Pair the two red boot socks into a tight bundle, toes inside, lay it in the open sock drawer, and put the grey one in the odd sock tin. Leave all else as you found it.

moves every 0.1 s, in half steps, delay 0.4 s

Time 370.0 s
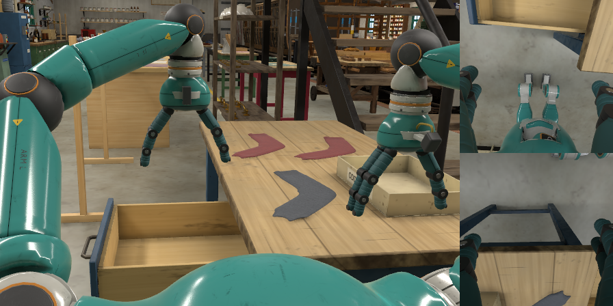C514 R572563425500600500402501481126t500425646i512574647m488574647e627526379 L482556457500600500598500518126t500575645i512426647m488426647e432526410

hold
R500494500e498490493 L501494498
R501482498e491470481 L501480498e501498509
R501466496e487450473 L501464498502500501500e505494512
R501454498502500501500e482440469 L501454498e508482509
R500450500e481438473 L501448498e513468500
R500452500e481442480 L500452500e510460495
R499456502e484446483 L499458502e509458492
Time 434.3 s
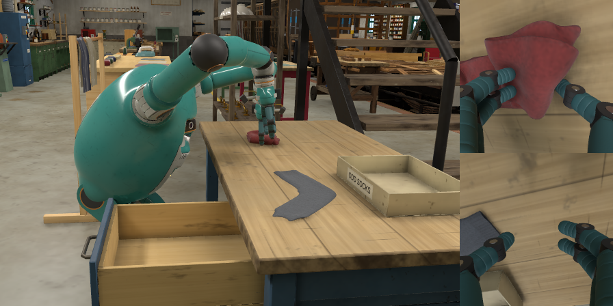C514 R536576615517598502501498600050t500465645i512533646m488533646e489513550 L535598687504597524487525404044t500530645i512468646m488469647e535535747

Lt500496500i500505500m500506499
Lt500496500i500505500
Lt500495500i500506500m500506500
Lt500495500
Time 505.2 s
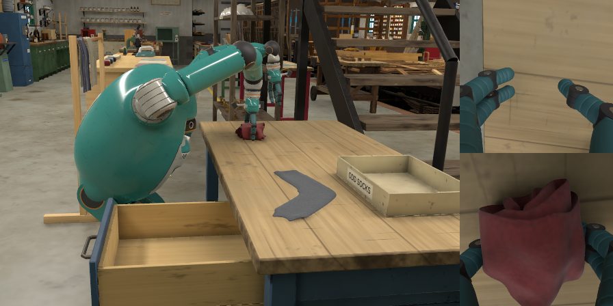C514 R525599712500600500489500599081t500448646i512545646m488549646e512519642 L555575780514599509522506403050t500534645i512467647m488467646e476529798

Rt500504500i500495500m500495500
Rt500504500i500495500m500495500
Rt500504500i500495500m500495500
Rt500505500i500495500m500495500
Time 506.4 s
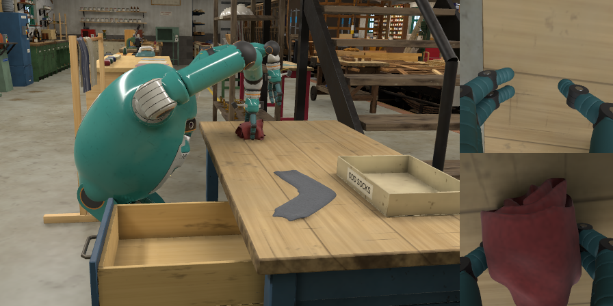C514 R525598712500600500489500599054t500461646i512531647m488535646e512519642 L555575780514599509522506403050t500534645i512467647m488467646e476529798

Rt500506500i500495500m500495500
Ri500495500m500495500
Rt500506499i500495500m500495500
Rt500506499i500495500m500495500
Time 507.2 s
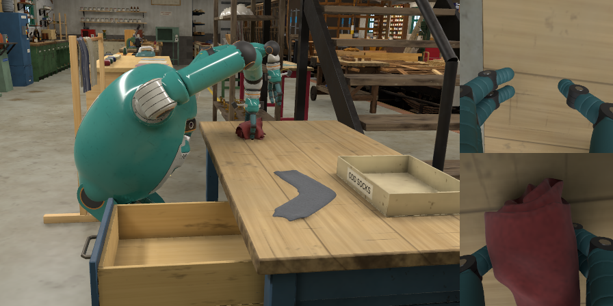C514 R525598712500600500489500599036t500469646i512521647m488525647e512519642 L555575780514599509522506403050t500534645i512467647m488467646e476529798

Rt500506500i500494500m500495500
Rt500506500i500493500m500494500
Rt500507499i500493499m500494499
Rt500507499i500492499m500494499
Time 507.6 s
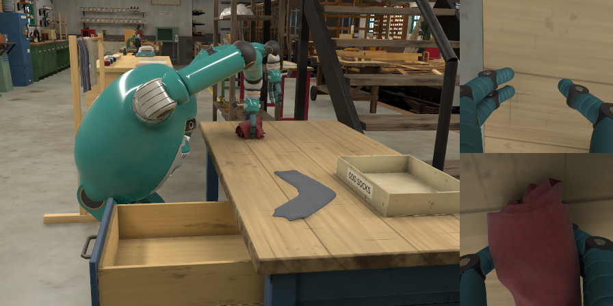C514 R525598712500600500489500599028t500473646i512517647m488521647e512519642 L555575780514599509522506403050t500534645i512467647m488467646e476529798

Rt500507499i500492499m500494500
Rt500507499i500493499
Rt500501499i500493499m500494500
Ri500492499m500493499
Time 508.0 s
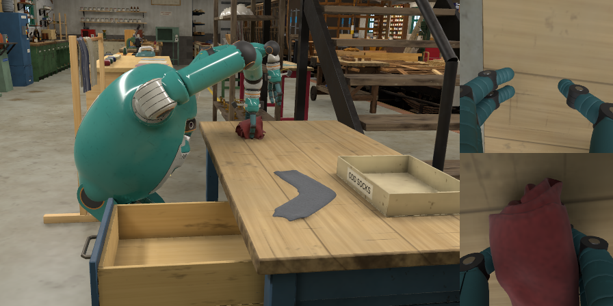C514 R525598712500600500489500599018t500478646i512512648m488515647e512519642 L555575780514599509522506403050t500534645i512467647m488467646e476529798

Rm500493499
Ri500493499m500493499
R499500496t500501500m500494500
R496480486m500493500
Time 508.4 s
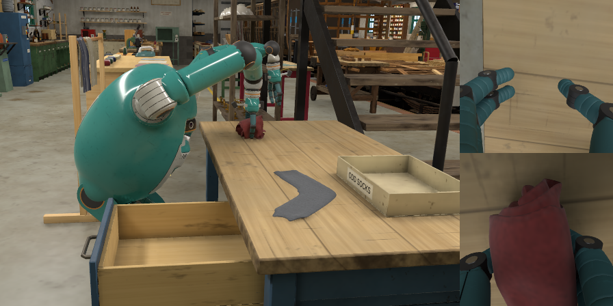C514 R525598712500600500489500599012t500480646i512508648m488511648e512519642 L555575780514599509522506403050t500534645i512467647m488467646e476529798

R495456475t500503499m500497499
R494444473t500514496i500489495m500490495
R493450475t500524490i500482490m500484490
R495462482t500529486i500477487m500479488
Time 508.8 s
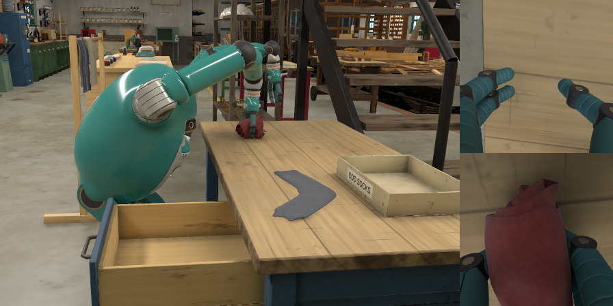C514 R525598712500600500489500599011t500477646i512504648m488506648e512519642 L555576780514599509522506403050t500534645i512467647m488467646e476529798

R497476489
R498488493t500525488
Ri500479488m500481489
hold
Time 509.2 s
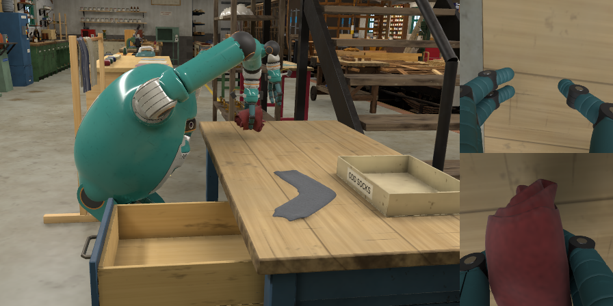C514 R523587706500600500489500599004t500481645i512502647m488503646e511511635 L555575780514599509522506403050t500534645i512467647m488467646e476529798

hold
R503500457500502500500
R504500411501506502500
R504498390501508502500
R504500392501508502500
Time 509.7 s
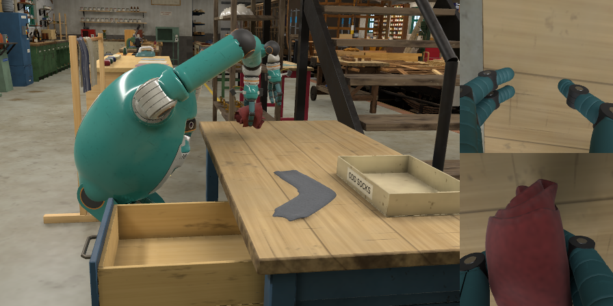C514 R523585705500600500489500599003t500482645i512501647m488503646e511509633 L555575780514599509522506403050t500534645i512467647m488467646e476529798

R504498397501508502500
R505500395499510504500
R505500395499508504500
R505500395499508502500
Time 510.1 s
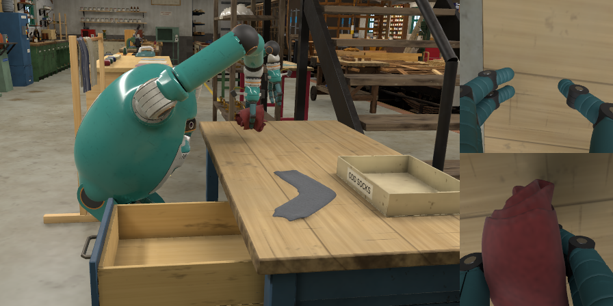C514 R524585692499600501492499600003t500482645i512501647m488503646e512505618 L555575780514599509522506403050t500534645i512467647m488467646e476529798

R505498395499508502500
R505498395499508504500
R505498395499508504500
R505500395499508502500m500481490
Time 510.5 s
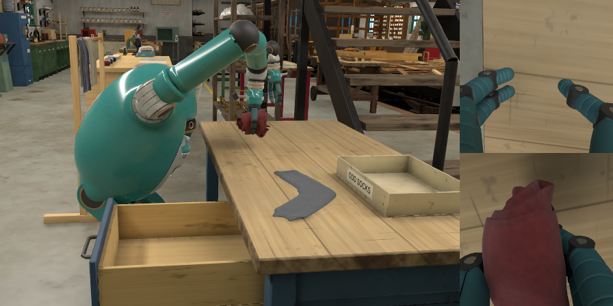C514 R525585666497600502499498600003t500482645i512501647m488503646e511503596 L555575780514599509522506403050t500534645i512467647m488467646e476529798

R506500397501508502500e451514414
R507498395499510502500
R505498395499508502500
R504500397499508502500
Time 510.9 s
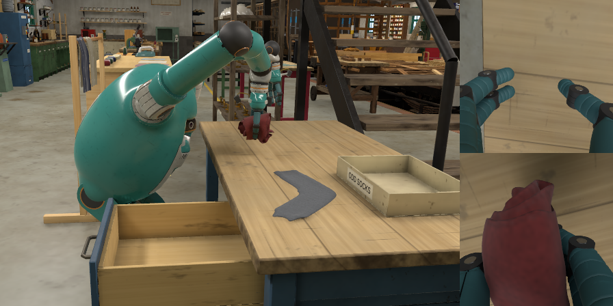C514 R526584646496600502505498600003t500482645i512501647m488502646e504505574 L555575780514599509522506403050t500534645i512467647m488467646e476529798

R504500397499508502500e444544429
R504498397499510502500
R494500398499512504500
R482502400501514504500
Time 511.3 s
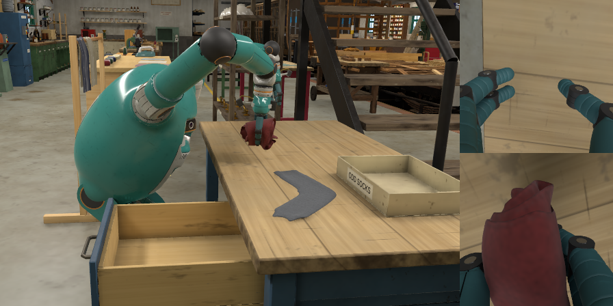C514 R527584619495600504512497599003t500482645i512501647m488502646e493510555 L555575780514599509522506403050t500534645i512467647m488467646e476529798

R469504405501518504500
R457504409501522504500
R450504411501522504500
R446506410500522506500
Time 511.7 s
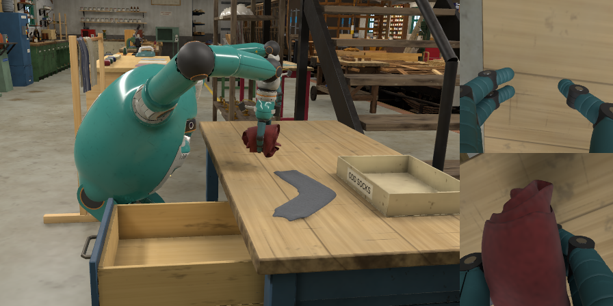C514 R527584596493600505519497598003t500482645i512501647m488502646e479519540 L555575780514599509522506403050t500534645i512467647m488467646e476530798

R445506412500524506500
R445506412500524506500
R445506412502524507500
R446506410502524507500e423528499
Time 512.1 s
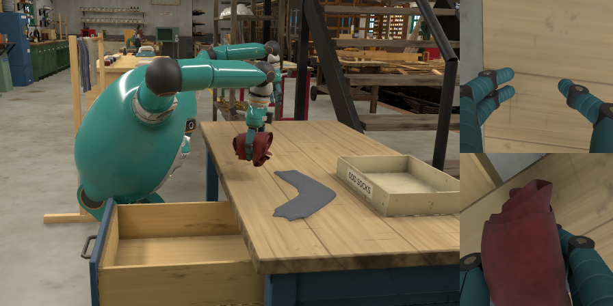C514 R518585576491599508534496594002t500482645i512501646m488502646e461528531 L555575780514599509522506403050t500534645i512467647m488467646e476530798

R446504410500522506500
R444506410500522506500
R444508410500524506500e441498513
R445508412502524507500e451476516
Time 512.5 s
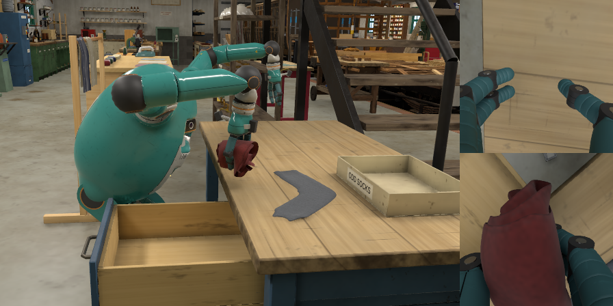C514 R507587559488599511549496587002t500482645i512500646m488502646e442538527 L555575780514599509522506403050t500534645i512467647m488467646e476530798

R448512417500522506500e462474516
R451520422501520504500e473472515
R457534430501516504500e480482511
R462548440499512504500e486496506
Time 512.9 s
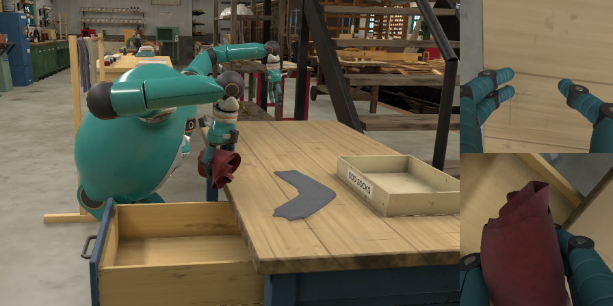C514 R492588536486598516565497576002t500482645i512500646m488502646e427541529 L555576780514599509522506403050t500534645i512467647m488467646e476530798

R467560452499508502500e491504503
R469568459499506502500e496504501
R476572468e501506498
R484572478498502499500e507506496
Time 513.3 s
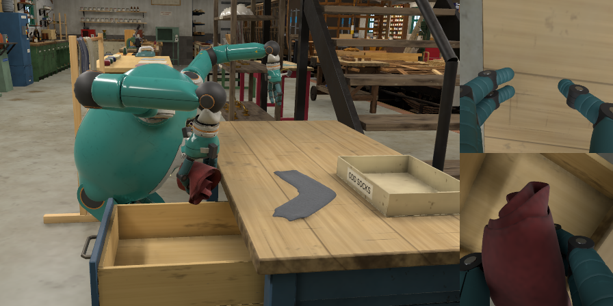C514 R482592521485597520575498566002t500482645i512500646m488502646e420535532 L555575780514599509522506403050t500534645i512467647m488467646e476529798

R491576489e514506494
R495576496e519506491
R500572500e524506491
R500568500e526506491
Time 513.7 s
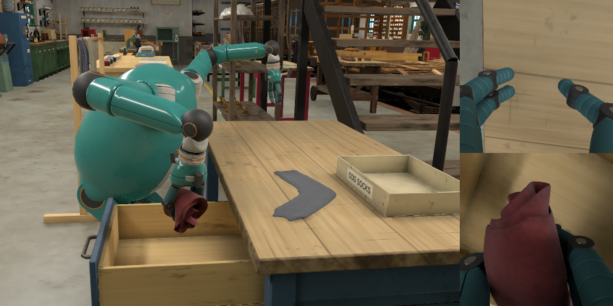C514 R475605511484596521579500561002t500482645i512500646m488502646e420536532 L555575780515599509522506403050t500534645i512467647m488467646e476529798

R498556499500502500500
R500544500
R500528500e520494496
R500516500e513494498
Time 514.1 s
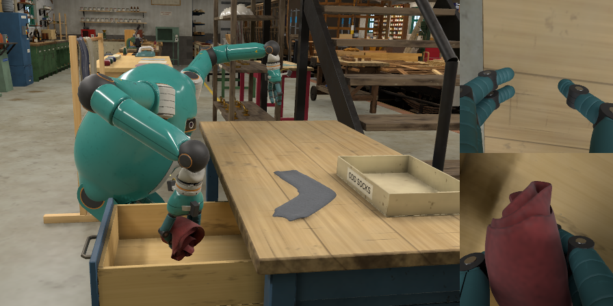C514 R474624509484597521579500561002t500482645i512500646m488502646e424537530 L555575780514599509522506403050t500534645i512467647m488467646e476529798

Re506494500
R500502500
R500500500
hold
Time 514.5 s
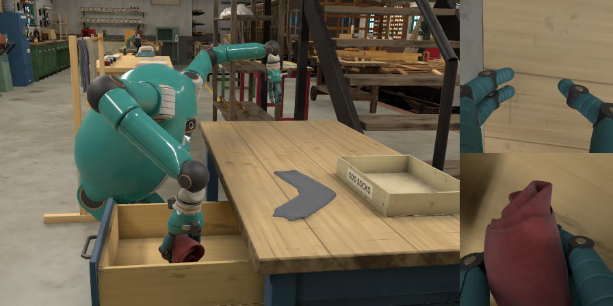C514 R474634508484596521579500561002t500482645i512500646m488502646e429538529 L555575780514599509522506403050t500534645i512467647m488467646e476530798

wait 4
R500502500
R500508500
R500510500
R500510500e513490500
R500510500e515492498
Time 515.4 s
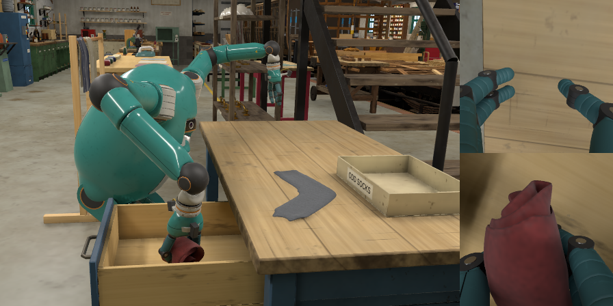C514 R474635508484597521579500561002t500482645i512500646m488502646e430537529 L555575780514599509522506403050t500534645i512467647m488467646e476530798

R498510499e513492500
R500510500
R499510502
R500500500
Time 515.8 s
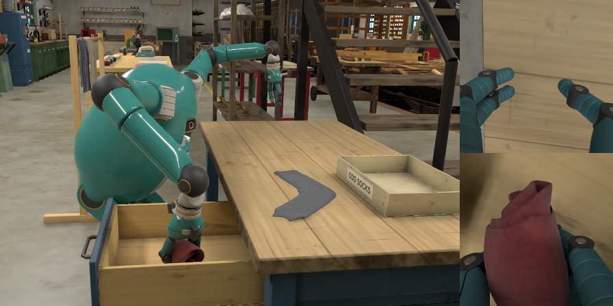C514 R474637508484597521579500561002t500482645i512500646m488502646e432536529 L555575780514599509522506403050t500534645i512467647m488467646e476529798

hold
hold
hold
hold
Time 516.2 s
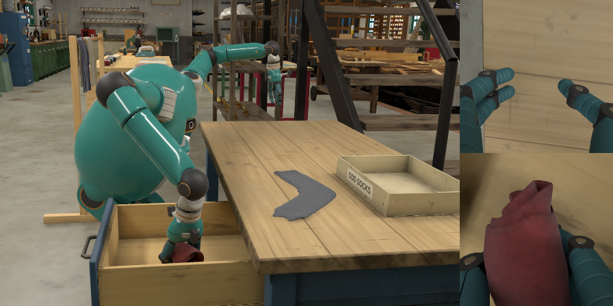C514 R474639508484597520579500561002t500482645i512500646m488501645e434535528 L555576780514599509522506403050t500534645i512467647m488467646e476529798

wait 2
Rt500518492i500489493m500490494
Rt500493501i500519503m500519503
Rt500465502i500549503m500543504
Rt500460501i500555501m500556501
Rt500464499i500542498m500556498
Rt500482498i500523496m500548494
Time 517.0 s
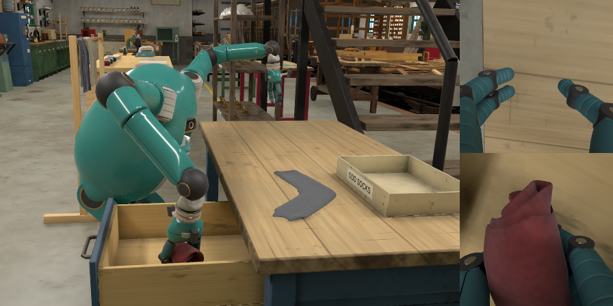C514 R474639508484597520579500561002t500482644i512501646m488502646e434535528 L555575780514599509522506403050t500534645i512467647m488467646e476529798

Rm500533491
Rt500498500m500508498
Rm500492502
Rm500487504
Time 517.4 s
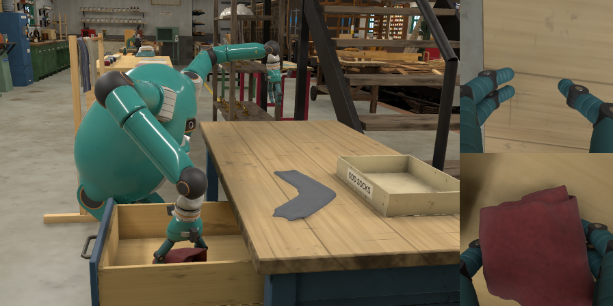C514 R473638508485597520580500561086t500445646i512551649m488546649e434535529 L555575780514599509522506403050t500534645i512467647m488467646e476529798

Rm500490503
hold
R500482500
R500452500
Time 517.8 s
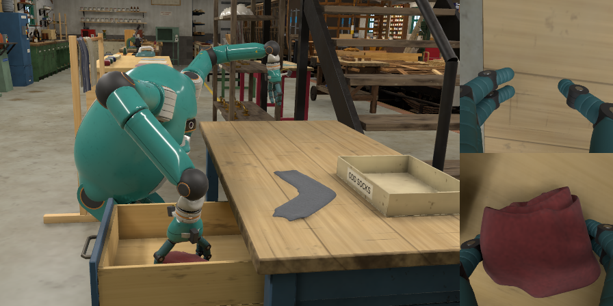C514 R474639508484597521579500561109t500438646i512560646m488568644e434535528 L555575780514599509522506403050t500534645i512467647m488467646e476529798

R500434500m500499500
R500430500t500499500i500498500m500499500
R502428501t500503501i500495501m500496501e467494511
R504422501t500501500i500501500m500500501e470496510
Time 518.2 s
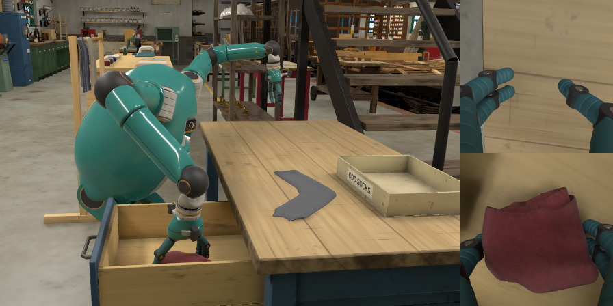C514 R474636508484597521579500561106t500438646i512560646m488561646e433535529 L555576780514599509522506403050t500534645i512467647m488467646e476529798

R506414502i500502500m500501500e474496509
R508406500
R508404500i500501500
R508410500
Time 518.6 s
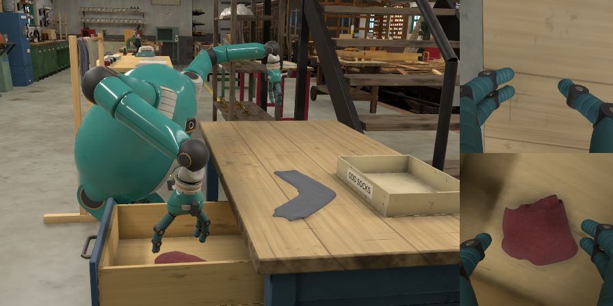C514 R474622508484597520580500561104t500438646i512559647m488560647e425533531 L555576780514599509522506403050t500534645i512467647m488467646e476530798

R506426500e499496502
R506448500e502502499
R504472501
R502490501
